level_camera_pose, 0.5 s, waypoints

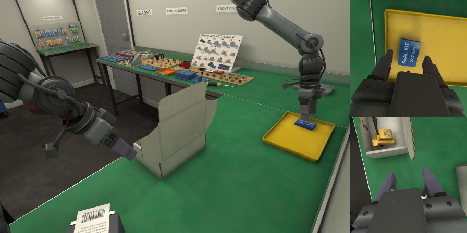R -153 310 379, 42 86 28, 69 -11 -72, 60. L 550 438 708, 14 98 -17, -77 0 -64, 67. Base. Camera 498, -3 50 86, 100 6 0
R462578345542586528569489428060 L637609427514598483423500436067 B500500500

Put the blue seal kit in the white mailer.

L638619427514597483423500436067
